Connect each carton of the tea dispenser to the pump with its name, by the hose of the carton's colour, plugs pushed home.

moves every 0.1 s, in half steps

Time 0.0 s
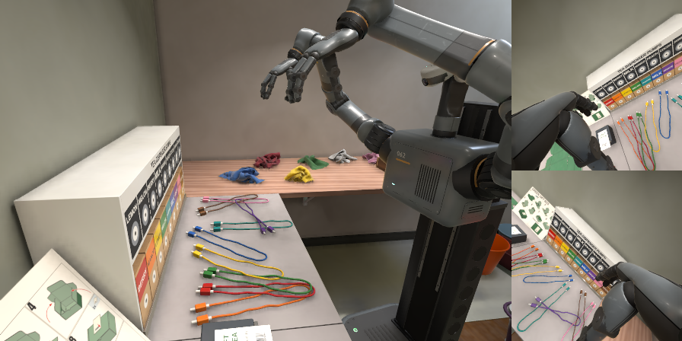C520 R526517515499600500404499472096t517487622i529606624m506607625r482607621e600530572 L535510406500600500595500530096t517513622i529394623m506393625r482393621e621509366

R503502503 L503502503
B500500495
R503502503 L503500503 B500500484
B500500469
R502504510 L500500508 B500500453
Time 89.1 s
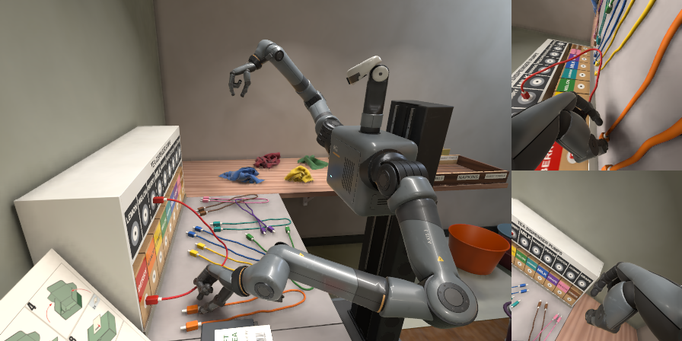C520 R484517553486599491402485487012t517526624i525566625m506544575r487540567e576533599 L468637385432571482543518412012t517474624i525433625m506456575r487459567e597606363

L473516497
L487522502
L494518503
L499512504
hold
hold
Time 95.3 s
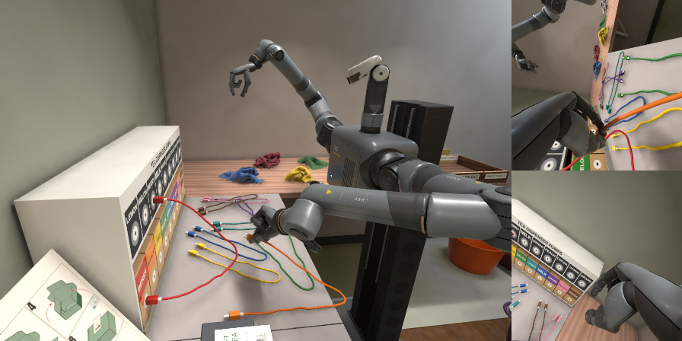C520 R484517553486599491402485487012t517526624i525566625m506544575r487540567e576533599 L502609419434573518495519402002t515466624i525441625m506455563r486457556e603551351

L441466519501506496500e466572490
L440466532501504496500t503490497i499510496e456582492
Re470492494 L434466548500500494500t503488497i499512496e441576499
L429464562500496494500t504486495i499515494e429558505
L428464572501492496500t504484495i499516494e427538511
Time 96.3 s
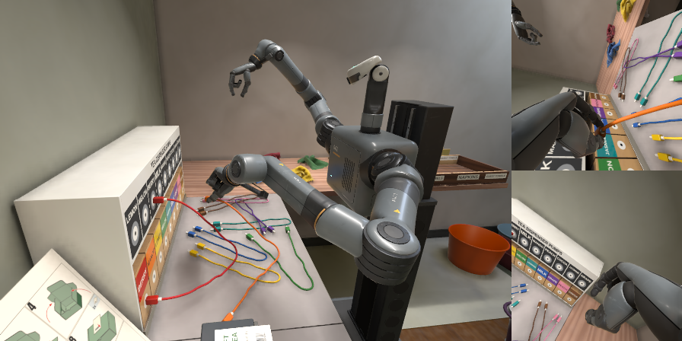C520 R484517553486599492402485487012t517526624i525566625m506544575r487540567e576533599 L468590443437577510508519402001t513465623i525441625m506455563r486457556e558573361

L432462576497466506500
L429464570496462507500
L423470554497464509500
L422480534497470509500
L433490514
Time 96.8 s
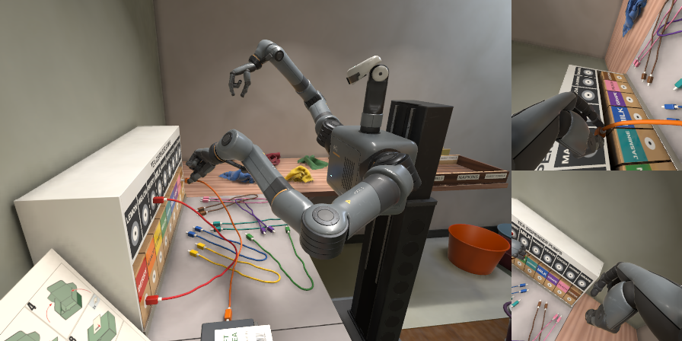C520 R484517553486599491402485487012t517526624i525566625m506544575r487540567e576533599 L447580460434573485538517409000t513465623i525442625m506455563r486457556e536576381

L450498500
L472500495
L487502496t506483495i498517493
Lt506489497i499512496
Lt505492498i499509497
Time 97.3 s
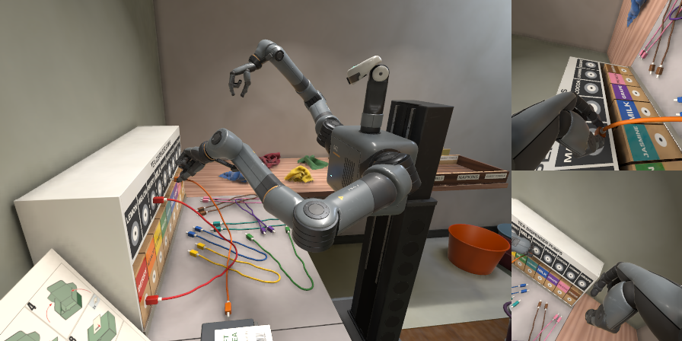C520 R484517553486599491402485487012t517526624i525566625m506544575r487540567e576533599 L440580459433573484540517410001t514466623i525441625m506455563r486457556e534575384

hold
L499502501500498500500
hold
hold
hold
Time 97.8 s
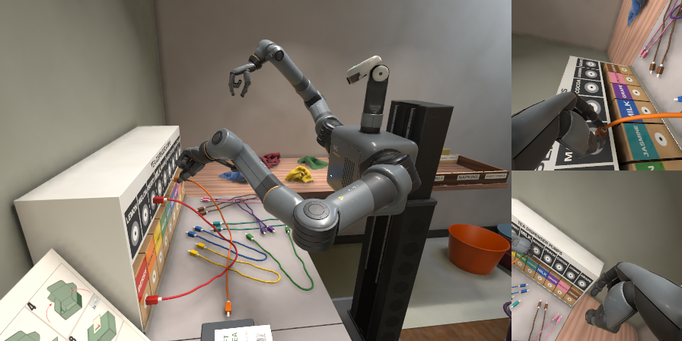C520 R484517553486599491402485487012t517526624i525566625m506544575r487540567e576533599 L440580459433572484541517410002t515466623i525441625m506455563r486457556e534575384

L490496502503502491500
L480490501504502484500
L480492501502500486500t503490497i499511496
L485500502t503491498i499510497
L485502502
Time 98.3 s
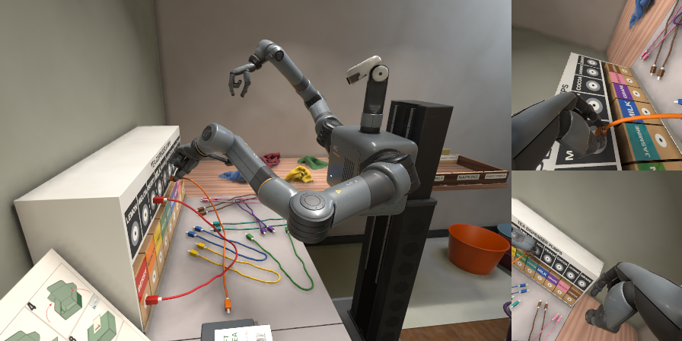C520 R484517553486599491402485487012t517526624i525566625m506544575r487540567e576533599 L437578459439578486541515410002t515466623i525441625m506455563r486457556e531571387

L485502502
L486502501
L489502500
Lt502488497i499511496
L492504500t502486496i499512495
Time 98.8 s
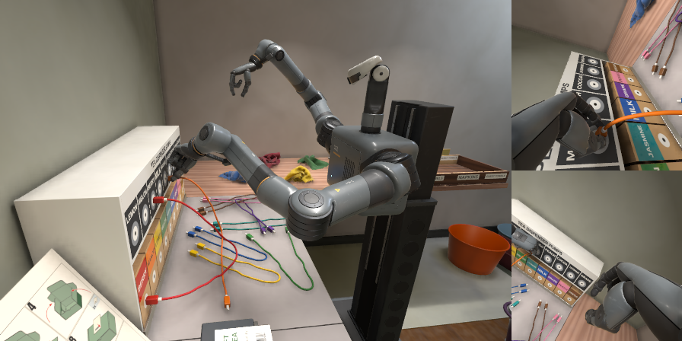C520 R484517553486599491402485487012t517526624i525566625m506544575r487540567e576533599 L435578459439578486541516410002t516467624i525441625m506455563r486457556e531571388

Lt502484495i499514494
Lt503482494i499515494
Lt503480493i499517493
Li499518493
hold
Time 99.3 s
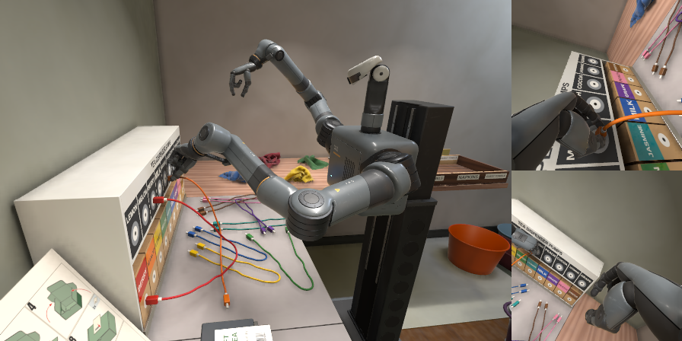C520 R484517553486599491402485487012t517526624i525566625m506544575r487540567e576533599 L435578459439578486541516410001t515466623i524442625m506455563r486457556e530571388

hold
L492504500500500506500t504478492i498521491
L489504500499502510500t504475490i498523489
L483506498499508510500t505475490
L476506494499516510500
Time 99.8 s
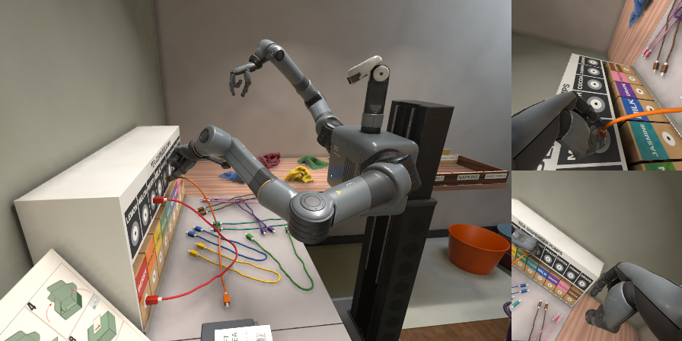C520 R484517552486599491402485487012t517526624i525566625m506544575r487540567e576533599 L434578458434575488536517409001t514466623i524443625m506455563r486457556e531572387

L470506491500520506500
L466508490500520503500
L464508491500516503500
L466506490499510501500
L467508488
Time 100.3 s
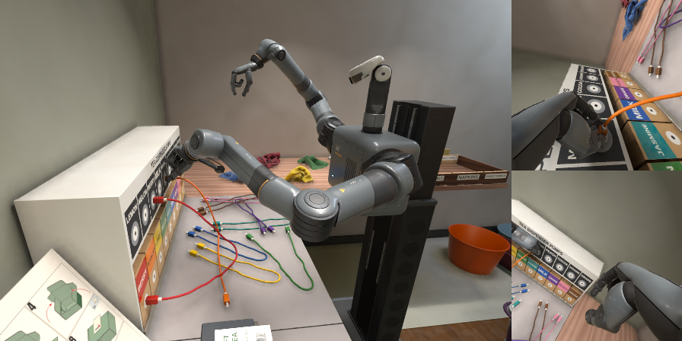C520 R486516553486599491402485487012t517526624i525566625m506544575r487540567e576533599 L432578458433574498522518404001t518466623i525441625m506455563r486457556e532570386

L470508491
L482508499500486503500
L494506503500472503500
L502504507500472500500
L503504508500480500500
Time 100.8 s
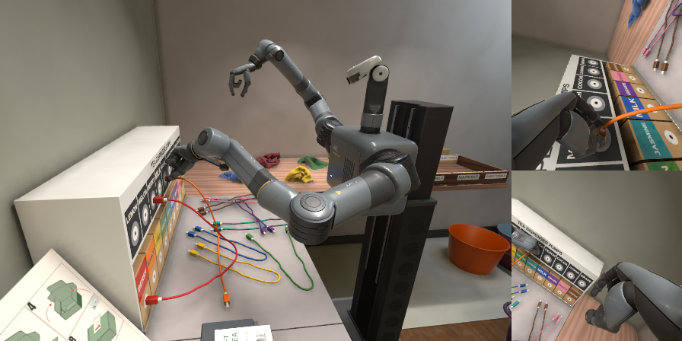C520 R484517553486599491402485487012t517526624i525566625m506544575r487540567e576533599 L433578458434574487537518409000t514465623i525442625m506455563r486457556e531572386

L502502507
Lt507476491i498524489
hold
Lt508478492i498521490
L502500504t507485496i499514494
Lt507488497i499511496
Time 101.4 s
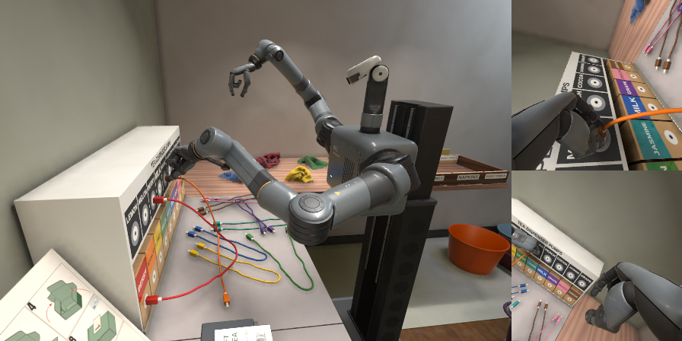C520 R484517553486599491402485487012t517526624i525566625m506544575r487540567e576533599 L433578458434573486539518410001t514466623i525442625m506455563r486457556e531573387

L502502504500498500500t505490498i499510497
L502502504t501496499i499504499
L502502504500500500500t499500500i500501500
Lt500501499i500499499
Lt500501499i500499499
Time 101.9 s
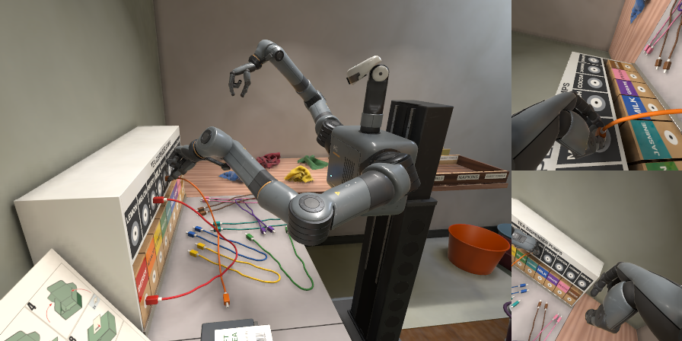C520 R484517553486599491402485487012t517526624i525566625m506544575r487540567e576533599 L433578458434573485540518410003t513468623i525440625m506455563r486457556e531573387

Lt501502499i500498499
Lt501505500i500494500m500500502r500501502
Lt503506500m500501506r500501505
Lt503504501m500502507r500503506
Lm500501507r500502506
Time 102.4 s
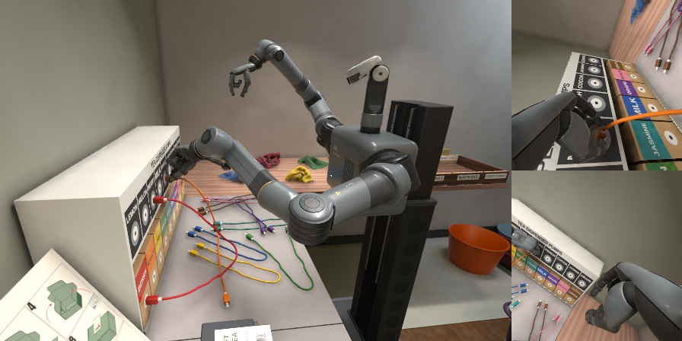C520 R484517553486599491402485487012t517526624i525566625m506544575r487540567e576533599 L433578459434573485540518410012t515474623i525434625m506457569r487459561e531573387

Lm500500505r500501505
Lm500499504r500500504
L500502503
L510496504e521496465
L521490503e524492460
